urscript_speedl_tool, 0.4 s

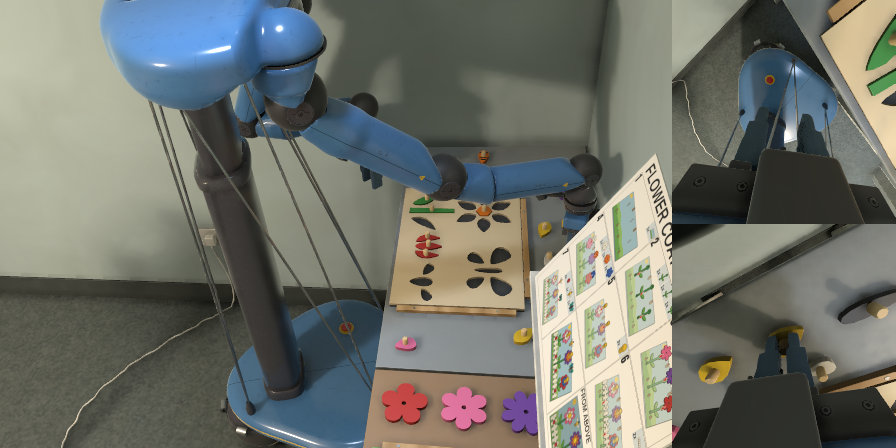R 414 1160 1171, 0 100 0, -41 0 -91, 11. L -45 1112 1444, 0 100 0, 54 0 -84, 35. Base. Camera 1185, -8 65 75, 99 13 0

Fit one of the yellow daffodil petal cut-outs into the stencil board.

speedl(in_tool([-0.001, 0.000, -0.040, 0.00, 0.00, 0.00]), a=5) # right
rq_move(255) # right
speedl(in_tool([0.000, 0.000, 0.000, 0.00, 0.00, 0.00]), a=5) # left
rq_move(161) # left
set_base([0.000, 0.000, 0.000])
